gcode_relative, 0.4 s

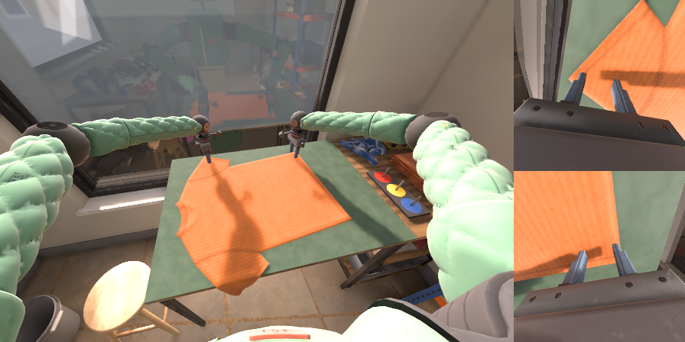R 916 -396 30, 0 0 -100, 99 13 0, 46. L 967 88 31, 0 0 -100, -99 -13 0, 46. Base. Head -12 43. Camera 149 -20 677, 71 -15 -69, -20 -98 0

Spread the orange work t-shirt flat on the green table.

T1 G91 G1 X0.7 Y0.2 Z-12.1
T2 G91 G1 X0.7 Y0.1 Z-13.0
